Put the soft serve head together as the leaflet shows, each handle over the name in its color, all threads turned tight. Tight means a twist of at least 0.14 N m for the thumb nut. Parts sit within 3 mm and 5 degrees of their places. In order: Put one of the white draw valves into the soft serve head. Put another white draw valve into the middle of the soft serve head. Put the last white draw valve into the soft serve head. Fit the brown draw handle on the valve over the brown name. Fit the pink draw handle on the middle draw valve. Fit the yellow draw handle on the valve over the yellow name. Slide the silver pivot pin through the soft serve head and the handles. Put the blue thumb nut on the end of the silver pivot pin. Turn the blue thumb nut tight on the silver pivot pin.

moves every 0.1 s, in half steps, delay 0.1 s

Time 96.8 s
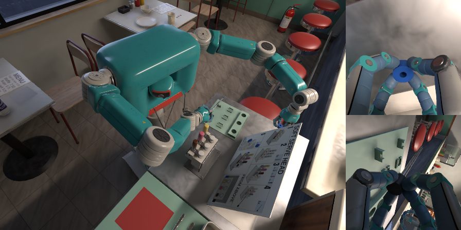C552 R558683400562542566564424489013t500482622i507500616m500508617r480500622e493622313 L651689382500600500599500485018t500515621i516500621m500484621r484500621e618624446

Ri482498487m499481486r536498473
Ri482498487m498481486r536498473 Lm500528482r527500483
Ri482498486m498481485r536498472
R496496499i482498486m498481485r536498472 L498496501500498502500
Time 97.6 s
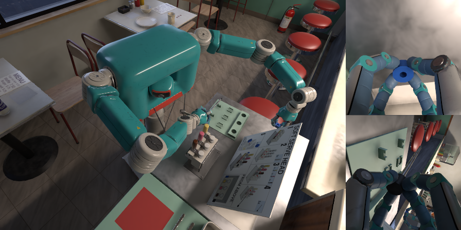C552 R550681392561539568566426483013t500482622i507500617m500508617r480500622e481625303 L644687384492599493599509511018t500515621i516500621m500484621r484500621e619624453

R410474416522502510500i482497486m498481486r536498472 L421474520485412535500t500481489
R409476410520502509500i482497487m498482486r536497472 L419474521488410540500
R412486404i482497487m497482486r536497472 L419476521491412545500
R420492400504500501500i482497486m497482486r536497471e335532484 L419476521496412550500t500482489i475500484m500526483
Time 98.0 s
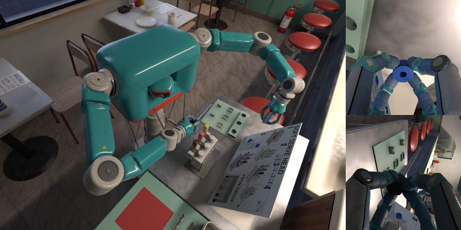C552 R531676373560534572570433474013t500482622i507500617m500508617r480500622e448631291 L627682387476593473567536565018t500515622i516500621m500484621r484500621e618622470

R423496396i482497486m497482486r536497472e341532502 L419478521501416556500m500526484r525500484
R422500392502500500500i483497486m497482486r536497472e359512512 L419478519502420560500i476500485m500525484
R423500394i483497486m497482486r536497472e380498520 L420482513505424563500
R428498398i483497486m497482486r536497472 L426486508508430566500
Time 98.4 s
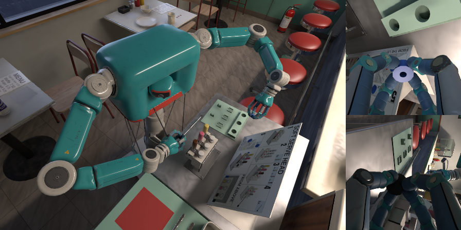C552 R515676350560534572570434473013t500482622i507500617m500508617r480500622e417634293 L609678390461580454500550587018t500515622i516500621m500484621r484500621e615620483

R436498410i483497486m497482486r536497472 L436494501511440563500
R445496424t499526482i483497486m497482486r536497472 L450498494511454554500t500483490m500525485r524500485
R449498430t499526482i483497487m497482487r536497472 L453502490510460552500
R442498420t499526482i483497487m497482487r536497472 L445504488512456561500
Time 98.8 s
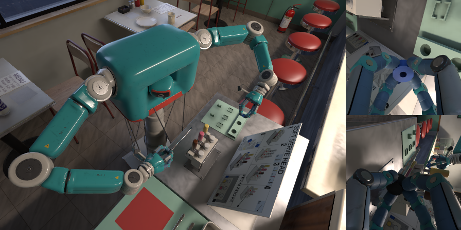C552 R502676332560534572570434473013t500482622i507500617m500508617r480500622e403630296 L596677389450565442449532580018t500515622i516500621m500484621r484500621e614619487

R433498405t499526482i483496487m497483487r536497472 L437504487517450572500
R437502398t499526482i483496487m497483487r536497472 L434504486523452580500
R452504402t499526482i483496487m497483487r536497472 L430506485524458586500e510514478
R482508413t499526482i483496487m497483487r536497472 L430506483525464589500e509532473
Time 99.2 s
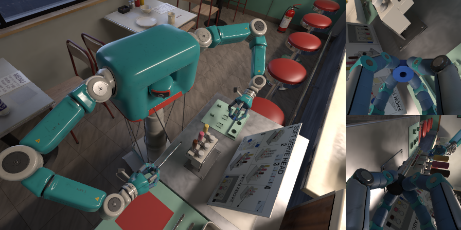C552 R490677311560534572570433473013t500482622i507500617m500508617r480500622e398626299 L582678385441543431420481557018t500515622i516500621m500484621r484500621e616616483

R512510425t499526482i483496487m496483487r536497472 L430506483527468589500e508538467
R530510444t499526482i483496487m496483487r536497472 L434504484526474587500e510532461
R534506463t499526482i484496487m496483487r536496472 L440504485523480582500e509534457
R528504480t499526482i484496487m496483487r536496471 L445504480522486571500e508532451
